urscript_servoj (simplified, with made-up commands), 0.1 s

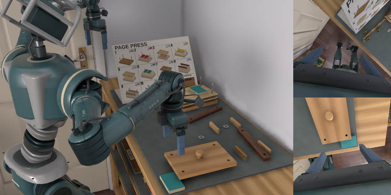R joints 87 129 -70 129 102 -101 29, 167 -493 150, 3 -1 -100, -45 -89 0, 100. L joints 138 37 -106 99 -51 98 -120, 388 150 310, 0 0 -100, 0 -100 0, 110. Torso joints 369. Base. Camera -485 -1026 708, 64 63 -43, 69 -72 -4
right: servoj([1.5157, 2.2552, -1.2229, 2.2598, 1.7809, -1.7564, 0.4999])
right: rq_move(23)
left: servoj([2.4107, 0.6395, -1.8539, 1.7364, -0.8828, 1.7091, -2.0922])
left: rq_move(0)
set_torso([0.369])
set_base([0.000, 0.000, 0.0000])

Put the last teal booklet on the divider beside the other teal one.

right: servoj([1.5056, 2.3511, -1.3351, 2.2610, 1.7212, -1.6787, 0.4006])
left: servoj([2.4114, 0.6380, -1.8533, 1.7339, -0.8822, 1.7107, -2.0931])
set_base([0.000, 0.000, -0.0001])
